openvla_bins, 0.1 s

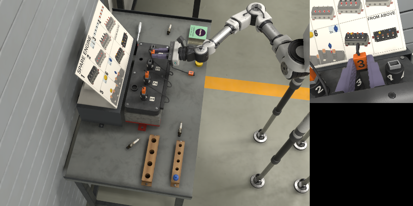R 0 -240 1775, -97 -4 23, 15 -86 48, 21. Base. Camera 1681, 0 -48 -87

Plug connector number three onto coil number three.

126 136 124 128 128 128 0 128 128 128
